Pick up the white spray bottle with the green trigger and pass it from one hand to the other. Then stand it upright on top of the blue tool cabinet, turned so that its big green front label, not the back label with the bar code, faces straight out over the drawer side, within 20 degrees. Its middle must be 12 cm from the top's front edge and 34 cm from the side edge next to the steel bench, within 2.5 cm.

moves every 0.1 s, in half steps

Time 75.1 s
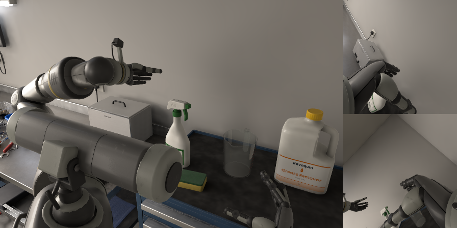C525 R532590350444491582577457548081t513490603i518589604m503590605r489590602l476588586e509675282 L482561456592519534538474411081t513510603i518411604m503411605r489410602l476412586e385579445

hold
L498512516500502500500t500497501i500503501m500504500r500504500l500503501
L496532540500508503500t500493501i500507501m500507500r500507500l500505503
L494550564501514504500t500490501i500510501m500510500r500510500l500507504
L494560578503518509500t500494501i500505501m500501500
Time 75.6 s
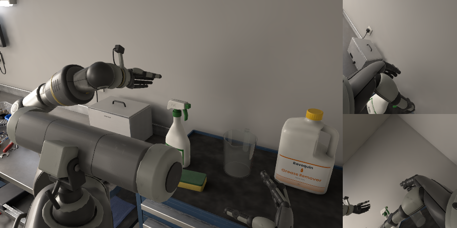C525 R532590350444491582577457548081t513490603i518589604m503590605r489590602l476588586e509675282 L482568465594521527532475408071t513502605i518420606m503418605r489418602l476418589e381588445

L494560580504524510500t500489502i500506501m500504500r500506500l500505502
L494556578505530511500t500499500i500501500m500502500r500501500l500499500
L495548571504532513500t500498499i500502499m500505500r500502500l500501500
L497538561505534514500t500502499i500500499m500504500l500501501
L500528547507534513500i500499500m500501500
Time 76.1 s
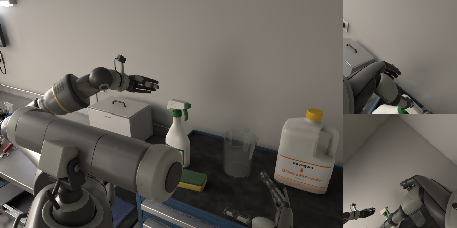C525 R532590350444491582576457548081t513490603i518589604m503590605r489590602l476588586e509675282 L481582483595531500507481402064t513499605i518422605m503422605r490422602l477421590e373600439

L500520538508534512500t500484500i500509501m500506500r500501500
L502514531510534510500t500499500i500501500m500501500
L504510527510534510500t500492500i500504500m500503500
L507506521510534510500t500507499i500496499m500498500
L508504517512534510500
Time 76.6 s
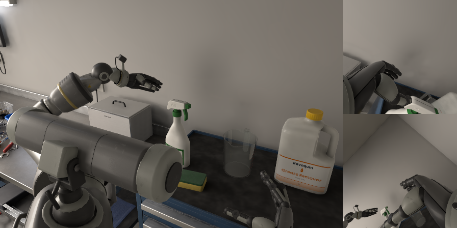C525 R532590350444491582577457548081t513490603i518589604m503590605r489590602l476588586e509675282 L482585489587541474477489403056t513494605i518425606m503425605r490423602l477422590e377604443

L508502512512534510500
L510500507511534509500t500503500
L510498504513534507500
L511496500513532505500
L511496497511530506500
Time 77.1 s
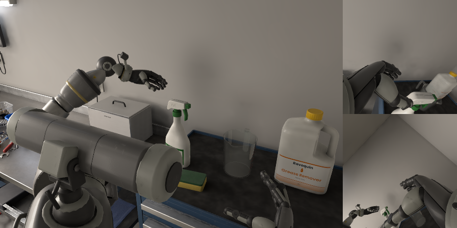C525 R532590350444491582577457548081t513490603i518589604m503590605r489590602l476588586e509675282 L484585490573550454449497414062t513498605i518423605m503423605r490423602l477422590e385607451

L511496495510528504500
L514500492508522503500
L519504488507518502500
L513504488504512502500
L507502493
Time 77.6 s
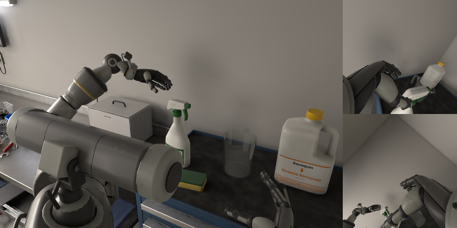C525 R532590350444491582577457548081t513490603i518589604m503590605r489590602l476588586e509675282 L487585487564555446435500424062t513498605i518423605m503423605r490423602l477422590e390607455

hold
hold
L501502499i500501500l500502501
L513516488501500501500t500497500i500504500m500504500r500504500l500507501
L528532474t500495500i500505500m500505500r500505500l500508501
L533538468i500505500m500505500r500505500
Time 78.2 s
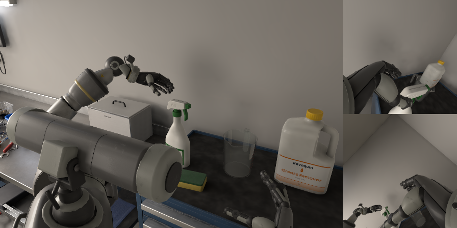C525 R532590350444491582576457548081t513490603i518589604m503590605r489590602l476588586e509675282 L490589484563556446435500424057t513496605i518426605m503426605r490426602l477428592e390607455

L535536470501500501500t500496500i500505500m500505500r500505500l500505500e499506499
L532530473t500496500i500505500m500505500r500505500l500505500
L529526475t500496500i500505500m500505500r500505500l500505500
L525522479t500496500i500505500m500505500r500505500l500505500
L519516485t500496500i500505500m500505500r500505500l500505500
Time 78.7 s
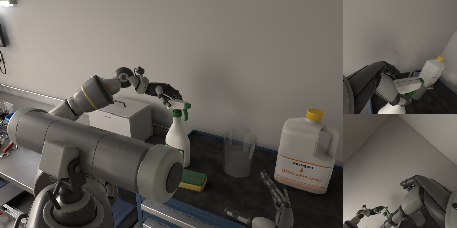C525 R532590350444491582576457548081t513490603i518589604m503590605r489590602l476588586e509675282 L498596477563557447435500424044t513490605i518434605m503434605r490433602l477435592e390607455

L510510490t500496500i500505500m500505500r500505500l500505500
Lt500496500i500505500m500505500r500505500l500505500
L500500500t500495500i500505500m500505500r500505500l500505500
Lt500495500i500505500m500505500r500505500l500505500
Lt500495500i500505500m500505500r500505500l500505500
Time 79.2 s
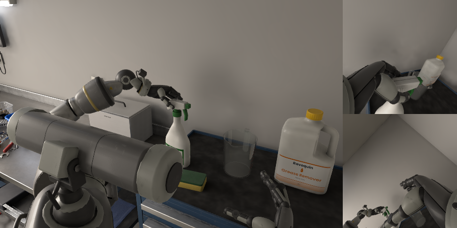C525 R532590350444491582576457548081t513490603i518589604m503590605r489590602l476588586e509675282 L499598476563557447435500424030t513484605i518441605m504441605r490441602l477443592e390607455

Lt500495500i500505500m500505500r500505500l501500500
Lt500495500i500505500m500505500r500505500l500499500
Lt500495500i500505500m500506500r500505500
Lt500499500i500501500m500501500r500506500
Lt501484496i500507498m500503498r500502499l500501500
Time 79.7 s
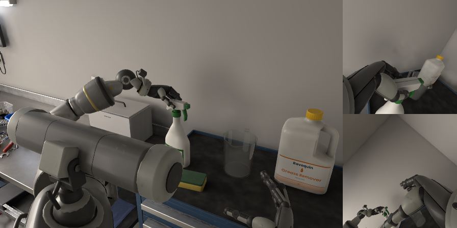C525 R532590350444491582577457548081t513490603i518589604m503590605r489590602l476588586e509675282 L499598476563557447435500424022t513481605i518447606m504447606r490447603l477443592e390607455

Lt503470488i499513494m500506496r500504499l500502500
Lt505462481i499518492m500510495r500506498
R499500499 L500498497t504464482r501506498l500502500
R496504493497496500500 L500484497500502500500t504465483i500521492m501512495r501507497l500502500
R490510487494492500500 L500466494500504500500l500502500
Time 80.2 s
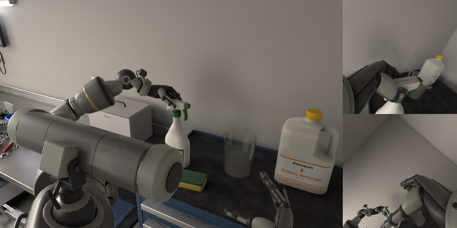C525 R532591350443492582576457549081t513490603i518589604m503590605r489590602l476588586e509675281 L500597476562557446435500424018t512477604i518446605m503446605r489446603l477445592e390607455

R492510488492490500500 L503450489499514499500l500502500
R492506491490488498500 L502444484499522499500t504464482r501506498l500502500
R496504498487486498500 L505442476500530500500
R498504504486484497500 L506444469500536500500
R500500508486482497500 L509444463500538500500t506463482i494518492m500510496l501503499
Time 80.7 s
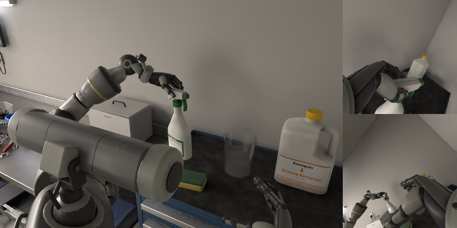C525 R530593348434501575569462562081t513490603i518589604m503590605r489590602l476588586e513672278 L500584470549557434420500440018t512478605i523449605m504447605r490446602l477446592e400605461

R500496514486482497500 L509446463500538500500
R502494517486482497500 L511450459500538500500
R504494518486484497500 L511452456500540500500
R504494521486484494500 L511454454500540500500
R504492524486482494500 L511456454499538499500t505462481i494520491l500501500
